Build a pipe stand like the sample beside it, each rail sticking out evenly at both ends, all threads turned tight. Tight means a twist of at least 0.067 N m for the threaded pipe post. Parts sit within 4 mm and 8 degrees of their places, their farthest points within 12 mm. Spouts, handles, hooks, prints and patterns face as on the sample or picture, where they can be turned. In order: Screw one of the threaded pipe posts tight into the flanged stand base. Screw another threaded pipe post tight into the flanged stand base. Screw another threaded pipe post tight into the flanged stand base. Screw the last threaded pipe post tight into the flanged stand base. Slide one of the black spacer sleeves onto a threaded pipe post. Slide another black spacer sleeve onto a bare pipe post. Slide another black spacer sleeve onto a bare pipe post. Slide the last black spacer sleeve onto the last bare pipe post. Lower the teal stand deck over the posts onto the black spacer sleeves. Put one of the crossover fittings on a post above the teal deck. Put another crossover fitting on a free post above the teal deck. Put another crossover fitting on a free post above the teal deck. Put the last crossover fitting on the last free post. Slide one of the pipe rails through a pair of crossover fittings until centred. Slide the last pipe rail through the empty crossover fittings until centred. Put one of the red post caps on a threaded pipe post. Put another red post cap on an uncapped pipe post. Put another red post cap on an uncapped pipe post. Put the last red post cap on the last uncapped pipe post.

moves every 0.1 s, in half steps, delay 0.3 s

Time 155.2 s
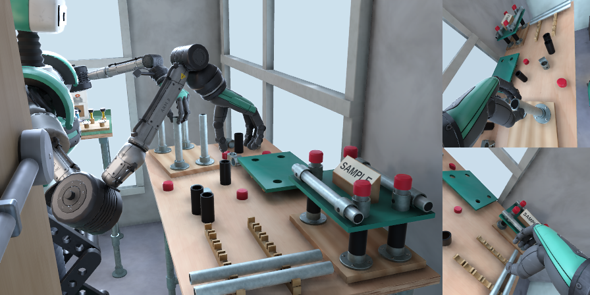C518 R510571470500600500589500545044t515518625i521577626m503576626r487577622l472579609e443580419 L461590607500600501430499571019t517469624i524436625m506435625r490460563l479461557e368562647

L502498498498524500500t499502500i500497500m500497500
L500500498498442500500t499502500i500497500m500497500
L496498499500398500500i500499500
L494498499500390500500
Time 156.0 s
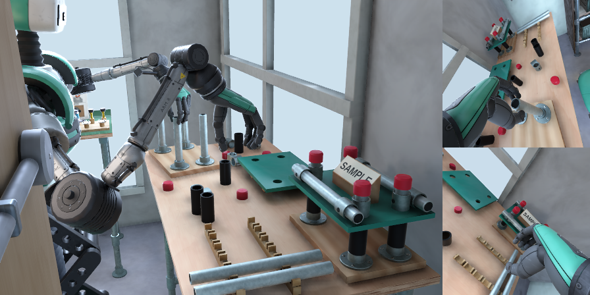C518 R509571470500600500589500545044t515518625i521577626m503576626r487577622l472579609e443580419 L461590607500600501422499563028t516473624i524431625m506430625r490460565l479461558e368562646

L500500500500390500500t499497500i500503500m500504500e547520499
L502498500500390500500t500496500i500503500m500505500
L502496498502422498500t500495500i500505500m500506500
L502498498502466500500t500496500
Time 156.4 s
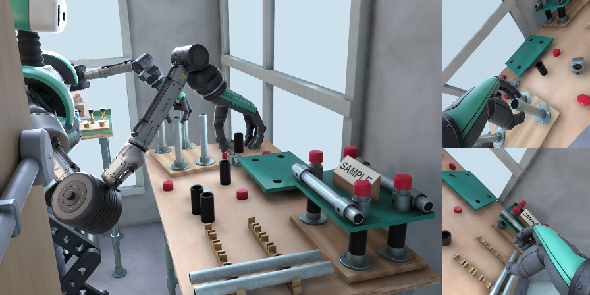C518 R510571470499600500589500545044t515518625i521577626m503576626r487577622l472579609e443580419 L461591607500600500401500490031t515476624i524430625m506430626r490460566l479461559e363559647

Lt500500501i500504500m500500499
Lt501492498i500502499m500504498r500500499
Lt502482494i499506498m499509496r500500497l500500498
Lt502479492i499508497m499511496l501500497
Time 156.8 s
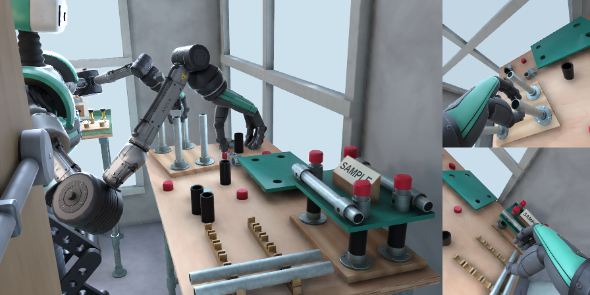C518 R510571470499600500589501545044t515518625i521577626m503576626r487577622l472579609e443580419 L462590607501600500415501447022t515472625i524435625m507435626r490460566l479461559e374564646

L500502500t502483494i499507498r500500497
R502500498 L500504500t502482494i499508497m500511496r500500497l501499498
Li498508498r500500497l500500498
Lt502479493i498509497m500511496r500500497l500500498
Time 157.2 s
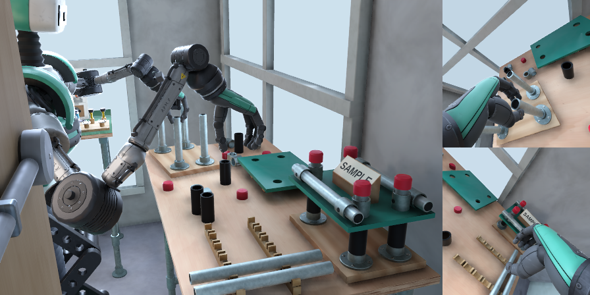C518 R510571470500600500589500545044t515518625i521577626m503576626r487577622l472579609e443580419 L461590607500600501415501448019t515470624i524436625m506435625r490460563l479461557e375564646

Lt502476491i498510497m499513495r500500497l500500498
Lt502474490i499512496m499514494l500499498
L500502500500518500500m499514495r500499498l500499498
L500504502498560502500l500499498
L500504502498594502500i498511497m500513495r499499498
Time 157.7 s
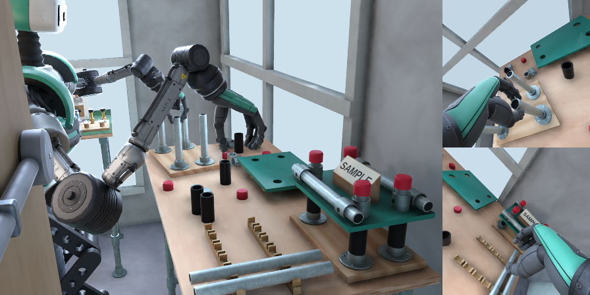C518 R510571470500600500589500545044t515518625i521577626m503576626r487577622l472579609e443580419 L461590607501600501415501448019t515470624i523436624m506436625r491460560l479460554e375564646

L500504502500608500500
L500504502500610500500t501476491i498510497r499499499l500499499
L502504502498608500500t501477492i498509497m501512496r500498499
L504504503498608500500t501478493m501511496
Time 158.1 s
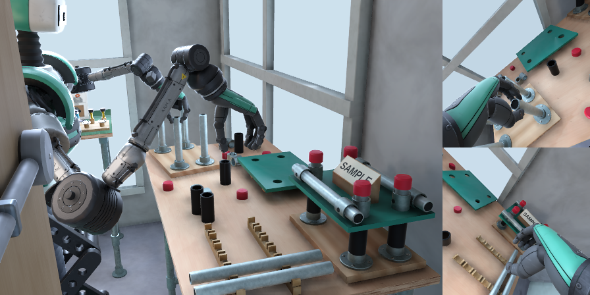C518 R510571470500600500589500545044t515518625i521577626m503576626r487577622l472579609e443580419 L461590607500600500402500483018t516469624i524437624m505436625r490459558l478459552e366560647

L504504503498610500500t500479493i498508498
L504504503498614500500t500485496i499506499m500507498
L504504503498614500500t500495499i500502500m499502500e596534482
L504504501500610500500t500501500i500500499m499500500r500501500
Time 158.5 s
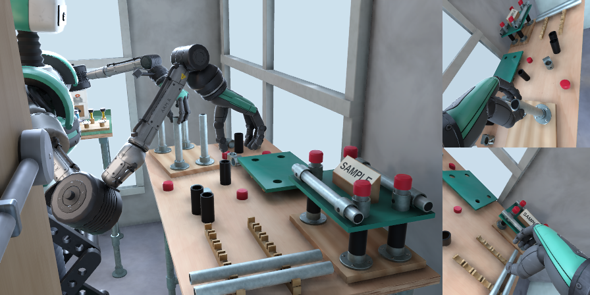C518 R510571470500600500589500545044t515518625i521577626m503576626r487577622l472579609e443580419 L461590607500600501418500557018t516470624i524437625m506436625r490458556l478458551e365560647

L502504500500590502500i500499500m500499500
L502504500500554502500t499502500i500498500m500498500
L502502500500484500500i500498500m500497500
L500500500502422500500t499505500i500495500m500495500r500500502l500501501
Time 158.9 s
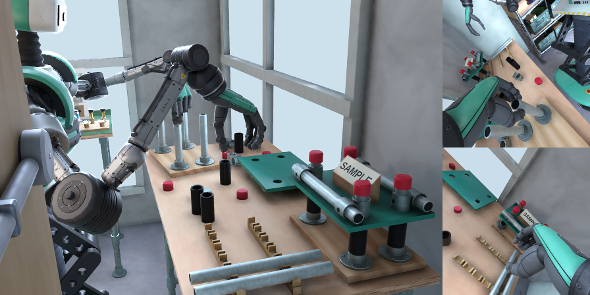C518 R510571470500600500589500545044t515518625i521577626m503576626r487577622l472579609e443580419 L461590607501600500485500599020t517471624i524436625m506436625r490458556l478458551e383567643

L496498501500392500500t499505500i499495500l500502504e401472528
L494498499500386500500t499503500r500501506l500501503
L496498497500386498500i500499500r500501504l501502505
L501498496500388498500l500500503
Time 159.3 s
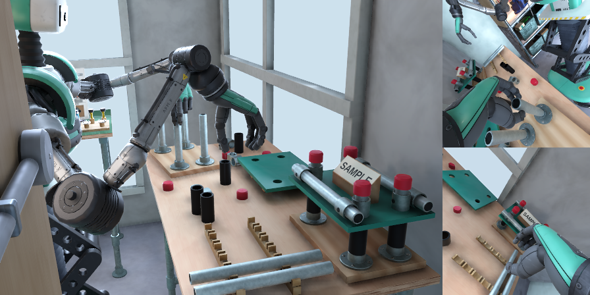C518 R510571470499600500589501545044t515518625i521577626m503576626r487577622l472579609e443580419 L462591607500600501471499596028t516475624i524432625m506432625r490458557l478459552e377565645

L500498498498390498500r500500502l500500503
L500500498498392498500r500500502l500500502
L500500498500390498500
L500498498500388500500t500497500i500502500m500503500r500500503l501501502
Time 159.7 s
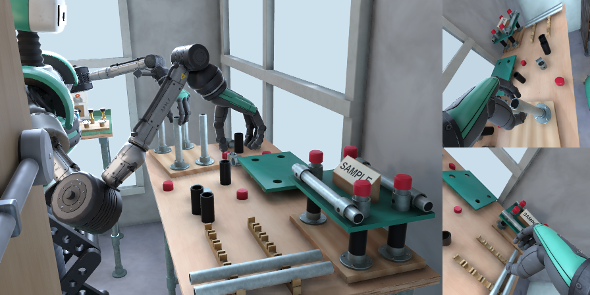C518 R510571470500600500589500545044t515518625i521577626m503576626r487577622l472579609e443580419 L461591607500600501410499544032t515477624i524429625m506430625r490459562l478460557e362558647

L502498498500386500500t500495500i500504500m500505500e586536490
L502498498500400500500m500505500
L500498498502478500500t500496500i500504500m500505500
L498500500502560502500t500496500i500504500
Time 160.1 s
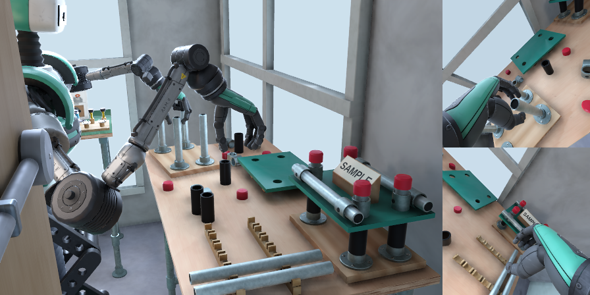C518 R510571470500600500589500545044t515518625i521577626m503576626r487577622l472579609e443580419 L461591607500600500403500476031t515476624i524430625m506430625r490460564l478461558e367561647

L495500503502604502500t500496499i499501500m500502499
L495500503500614500500t501485496i499505499m500507497r500500498l500500498
L499500504498612500500t501476491i498509497m500512494r500500497
L502500502498610500500t501475490i498512496m500515493l501500497
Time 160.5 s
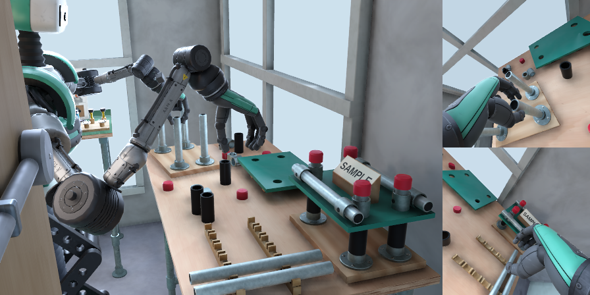C518 R511571470499600500589501545044t515518625i521577626m503576626r487577622l472579609e443580419 L462591607500600500410500457023t516473625i524435625m506435626r490460566l479461559e371562646

L504500503498610500500t500475490i498513495m499516493r500500497l501499497
L504498503498614500500t500480493i499510497m499513495l501500498
L504498503498616500500t500492498i500503499m500504499r499500500l500500501
L504498503496616499500t499500500i500499500m501499500r500500502e591534483
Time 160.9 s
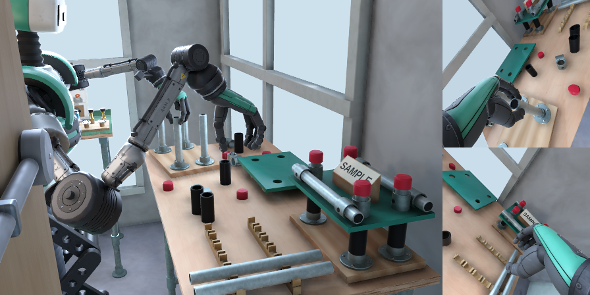C518 R510571470500600500589500545044t515518625i521577626m503576626r487577622l472579609e443580419 L461591607499600501407499536019t517469624i523436625m506435625r490460563l479461557e362558647

L504500501498614500500t499501500i500498500m501498500
L504500499498606500500t499502500i499498500m500498500l500500501
L502498498498534500500t499502500i500498500m500497500
L500498498500448500500t500503500i500497500m500496500
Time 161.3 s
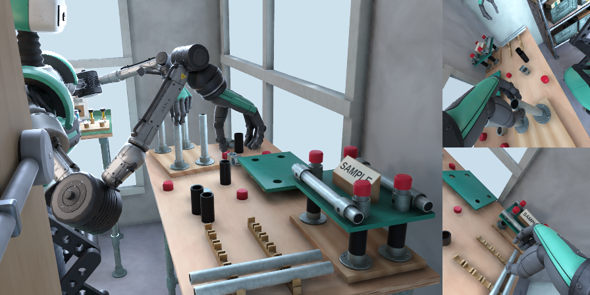C518 R510571470500600500589500545044t515518625i521577626m503576626r487577622l472579609e443580419 L461591607500600501462499592020t518470624i524435625m506435625r490460562l479461557e376565645

L494498499500400500500m500497500
L494498499498388500500i500499500
L496496499498388500500t499502500r500500501l500500501
L500498498498388500500r500500502
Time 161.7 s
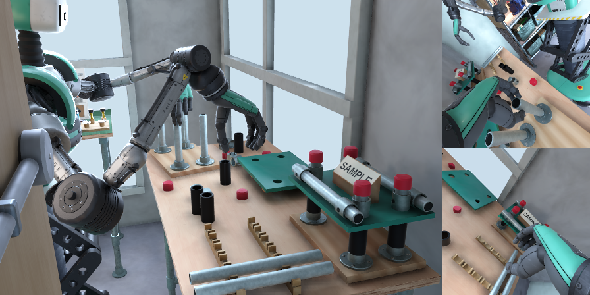C518 R511571470499600500589501545044t515518625i521577626m503576626r487577622l472579609e443580419 L462591607501600501484499599026t517473624i524432625m506431625r490460563l479461558e383567643

L501500496500390498500t498502500i500499500l500500501
L501500496500392498500l500500501
L501498496498390498500e510500501
L500498498498388500500t499499500m500502500r500500501
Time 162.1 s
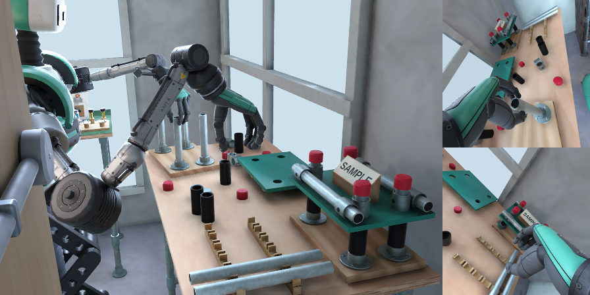C518 R510571470500600500589500545044t515518625i521577626m503576626r487577622l472579609e443580419 L461591608500600500417500556030t517475624i524431625m506430625r490460564l478461558e365560647

L502498500500386500500t500496500i500503500m500505500
L502498500502392500500
L502500498502460500500t500496500i500503500m500505500
L500500498502546502500t500497500i500503500
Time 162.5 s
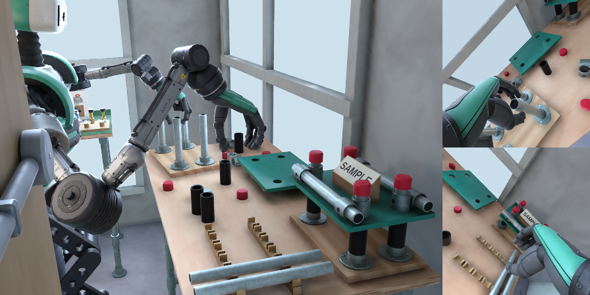C518 R510571470499600500589500545044t515518625i521577626m503576626r487577622l472579609e443580419 L461591607500600499402500480031t515476624i524430625m506430625r490460565l478461559e366559647

L496500501500598502500t500501500i500503500m500500499
L495500503500612500500i500503501m500499500
L497500504500612500500t500493498i500501499m500505498r500500499
L502500502498610500500t501482495i499506498m499511497r500500497l501500498
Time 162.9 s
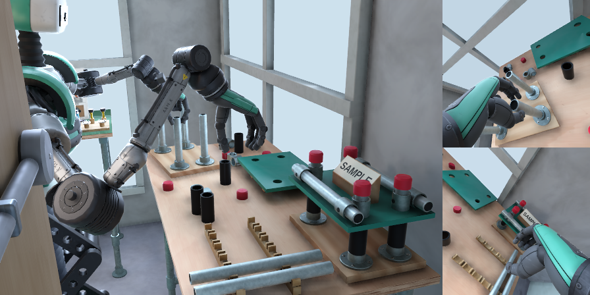C518 R511571470499600500589501545044t515518625i521577626m503576626r487577622l472579609e443580419 L462591607500600500411500454024t515473624i524433625m506435626r490460566l478461559e372563646

L504500503498610500500t502473490i498511495m499515494e518506499
R500500500 L502498500498612500500t502477492i498510497m499513495
L502498500498614500500t500490497i499504499m500505498r500500501l500500501
L504498501498614502500t499501500i500499500m501499500r500500502
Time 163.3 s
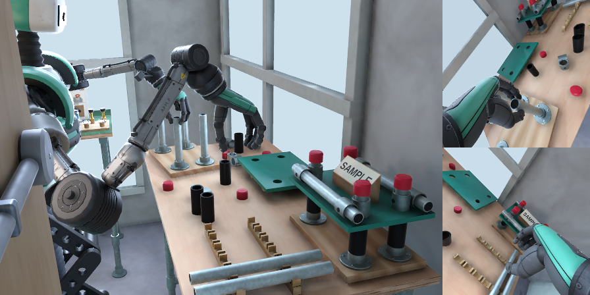C518 R510571470500600500589500545044t515518625i521577626m503576626r487577622l472579609e443580419 L461591607500600501405500532020t516470624i524435625m506435625r490460565l478461559e362558647

L504498501498616502500t499502500i501498500m501498500
L502500498498614500500t499502500i500497500m501497500
L502500498498550500500t499503500i500497500m500497500e546504487
L500498498500462502500m500497500
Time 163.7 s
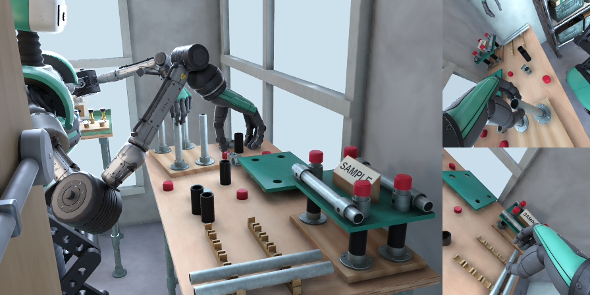C518 R510571470500600500589500545044t515518625i521577626m503576626r487577622l472579609e443580419 L461591607501600501458500591020t517470624i523435625m506436625r491460564l479461558e375565645

L494496499500406502500i500499500
L492498499500388500500t500502500i500499500m500498500
L496498499500386500500i500499501l500500501
L500498498498388498500t499502501r500500501
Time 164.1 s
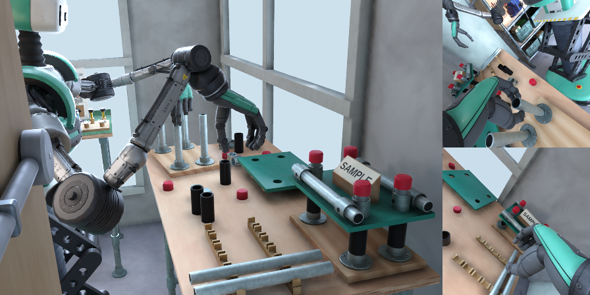C518 R511571470499600500589501545044t515518625i521577626m503576626r487577622l472579609e443580419 L463591607501600500488500599027t516474624i524432625m506432625r491460565l479461559e384567643

L503498496498390498500
L501500496500392500500
L499500496500390500500
L500500498500388498500t500499500i500501500
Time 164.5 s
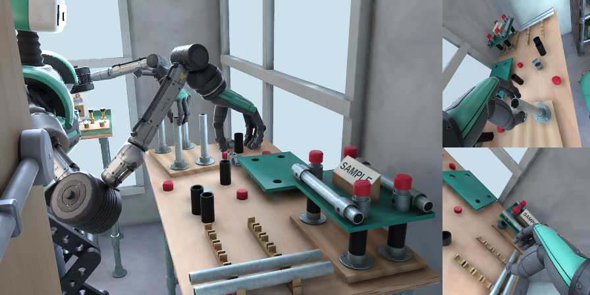C518 R510571470500600500589500545044t515518625i521577626m503576626r487577622l472579609e443580419 L461591608500600501420500559030t516476624i524430625m506430625r491460565l479461560e365560647

L502498500500386498500t500494500i500506500m500505500e572532494
L502498500500386500500
L502498498500414500500t500494500i500506500m500505500
L500498498502458500500t500497499i500502499m500501499
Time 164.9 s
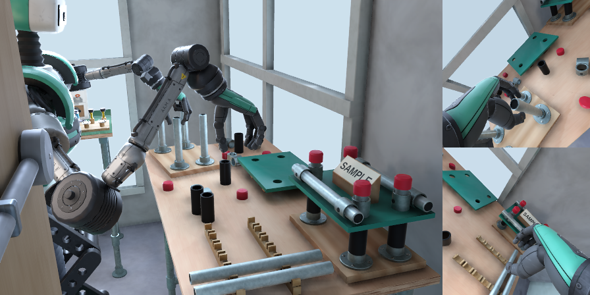C518 R510571470500600500589500545044t515518625i521577626m503576626r487577622l472579609e443580419 L461592607500600500401500484031t515476625i524430626m506430625r491460566l479461560e365560647

Lt502487496i499506498m500505498r499500498l500500498
Lt503477492i498510497m499510496r500500497l501500497
Lt503474490i498512496m499512495
Lt502483494i498509497m499508497r500500497l501499497
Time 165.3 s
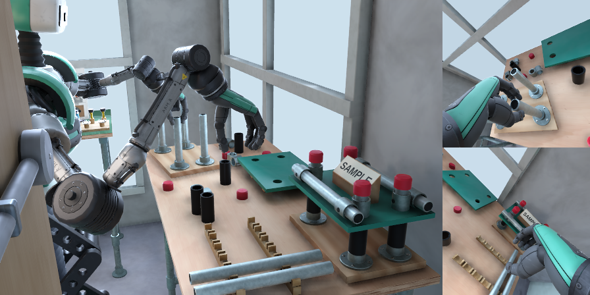C518 R510571470499600500589501545044t515518625i521577626m503576626r487577622l472579609e443580419 L462591607502600500427501432022t514472625i524436626m506434625r491460566l479461560e380566644

L500500500500510502500t501483494m500508497r500500497
L500500502500550502500t501485495i499508497m500507497l500500498
L498500502500590502500r500500497l500500498
L497500504498610502500t502482495l500500498
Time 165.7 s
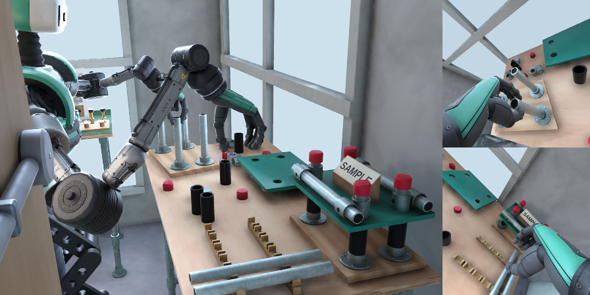C518 R510571470500600500589500545044t515518625i521577626m503576626r487577622l472579609e443580419 L462591607501600500427501431018t515469624i524437625m506435625r490460563l479461557e380566644

L499500504498614500500t502478493i498509497m500508497r500500497l500499498
L499500504498612498500t502476491i498511496m500510496r500499497l500499498
L501500504498608498500t502475490i498512496m500511496l500499498
L503500505498610500500
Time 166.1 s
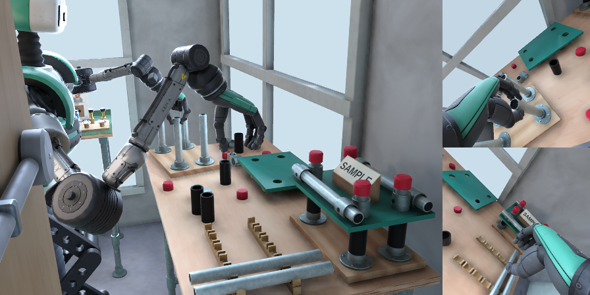C518 R510571470500600500589500545044t515518625i521577626m503576626r487577622l472579609e443580419 L461591607499600500401499489019t516470624i524437625m506435624r490460559l479460554e364559647

L504500503498612500500t501481494i498509497m500508497e555526496
L504500503498614500500t500494498i499503499m500503499
L504500501498614500500t499501500i500499500m500499500r500500501l500500501
L504500501498614500500t499501500i500499500m500499500
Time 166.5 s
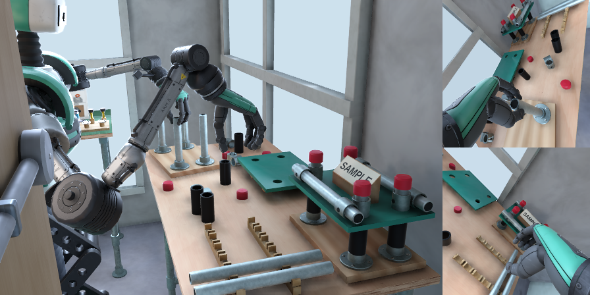C518 R510571470500600500589500545044t515518625i521577626m503576626r487577622l472579609e443580419 L461591607500600501417499555018t516469624i524437625m506436624r491459557l478459552e364560647

L504500501500600502500t499502500i500499500m500498500
L502500498500524502500t499502500i500498500m500497500
L498500498500440502500t499503500i500497500m500496500
L494498501500396500500t499503500m500498500e403472528
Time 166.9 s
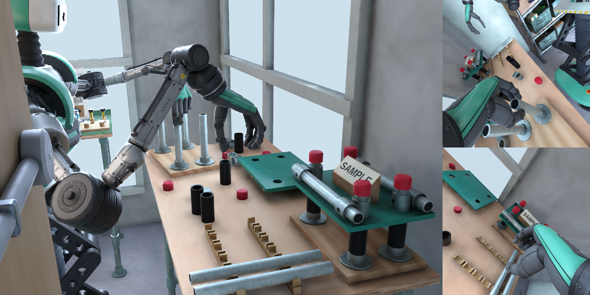C518 R510571470500600500589500545044t515518625i521577626m503576626r487577622l472579609e443580419 L462591608501600500493500600022t517471624i524434625m506434625r491459558l478459552e387567642

L494496501500388500500t500502500i500499500
L496498499500388500500t500502500i500499500r500500502l501501502
L501500496500388498500m500499500l501502503
L501500496500390498500r500501506l500501502
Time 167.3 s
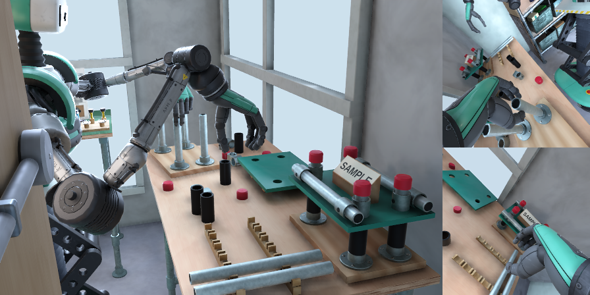C518 R510571470499600500589501545044t515518625i521577626m503576626r487577622l472579609e443580419 L462591608500600500463500593028t516474624i524432625m506431625r491459558l478459552e377565645

L499500496500392500500t500501500i499499500l500501502
L498498498500390500500l500500502
L502498498500388498500t499499500i500501500m500501500r499500503l500501505
L502498498500386498500t500496500i500504500m500504500e582536490
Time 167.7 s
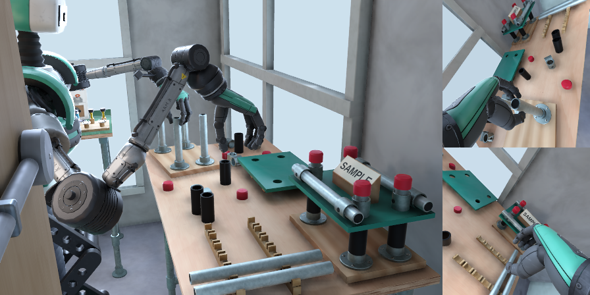C518 R510571470499600500589500545044t515518625i521577626m503576626r487577622l472579609e443580419 L461592607500600500404500528030t516476624i524431625m506430625r491460562l479460555e362557647

L502498498502396500500
L502500498502468500500i500504500
L500502500502554502500t500497500i500504500m500504500
L495500503500602502500t500501500i500499500m500499500
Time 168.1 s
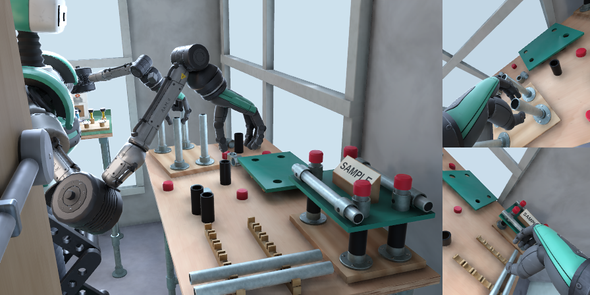C518 R510571470500600500589500545044t515518625i521577626m503576626r487577622l472579609e443580419 L461591607500600499409500459029t515475624i524431625m506431625r490460565l478461559e370562646

L495500505500612502500t500491498i499503499m500503499r500500499l501499499
L497500504500612500500t501481494i499507497m500507497r500500497l501499497
L502500502498610500500t502474490i498513496m500512495
L504498501498610500500t502477491r500500497l501500497
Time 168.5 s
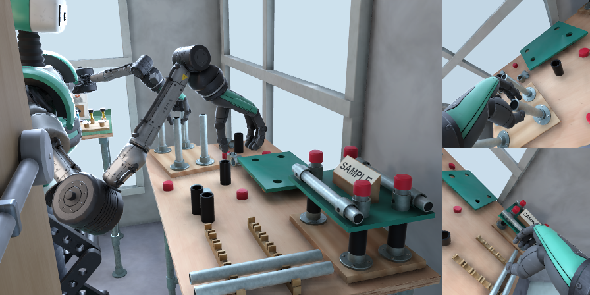C518 R510571470499600500589500545044t515518625i521577626m503576626r487577622l472579609e443580419 L462592607500600500403500475023t516473624i524436625m506435625r490460566l478461560e367560647

L504498501498614500500t502480493m499510496r500500498e549524497
L502498500496616499500t500491498i500504499m500504499r500500499l501500500
L504498501496616499500t500501500i500499500m500499500r500500501l500500501
L504498501498616500500i500498500m500498500r500500502
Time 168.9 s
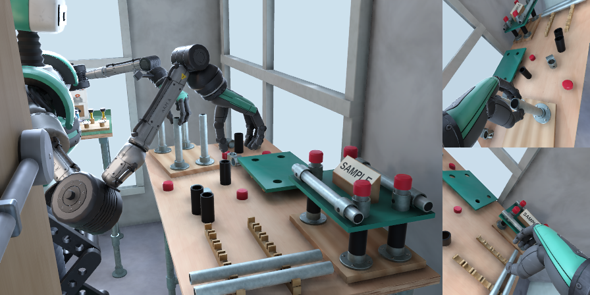C518 R510571470500600500589500545044t515518625i521577626m503576626r487577622l472579609e443580419 L461592607500600501420499560019t516469623i523435625m506436624r490460563l479461557e367560647

L502498498498610500500t500502500i500498500m500498500
L500498498498542502500t499502500i500498500m500498500l500500501
L500498498500454502500
L496500499500402500500
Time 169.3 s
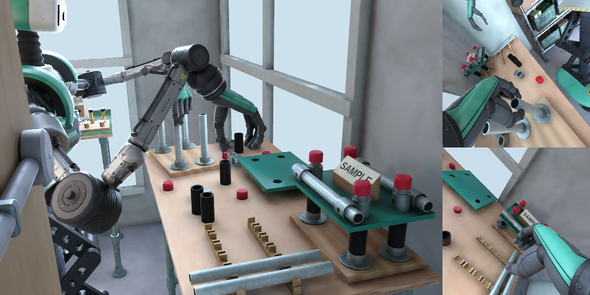C518 R510571470500600500589500545044t515518625i521577626m503576626r487577622l472579609e443580419 L462592608501600501479500598022t517471624i524433625m506434624r490460563l479461557e381566644

L494498499500390498500e397460525
L496498497500388498500t500501500m500499500
L500498498500388500500t500502500r500500501l500500501
L501500496498390500500t499503501i500499500m500498501
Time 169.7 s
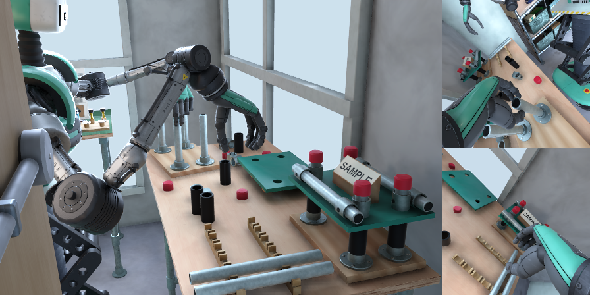C518 R510571470499600500589501545044t515518625i521577626m503576626r487577622l472579609e443580419 L462592608500600501466499594026t516473624i524431625m506432624r490460564l479461558e378566645

L501498496498392498500t499503501r500500502
L498498498500390498500
L500498498500388500500t500499500m500501500l501500501
L502498498500386500500t500495500i500504500m500505500
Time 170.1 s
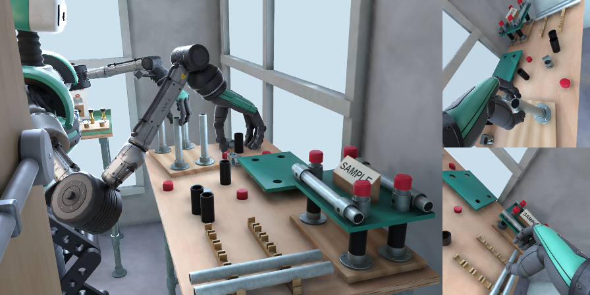C518 R510571470499600500589500545044t515518625i521577626m503576626r487577622l472579609e443580419 L462592607499600500405499531029t515475624i524431625m506431625r490460565l478461559e362557647

L502500498502388500500
L502498500502452500500t500495500i500504500m500505500
L500500500502540500500i500504500m500503500
L496500501500596502500t501492498m500504499r500500499l500500499
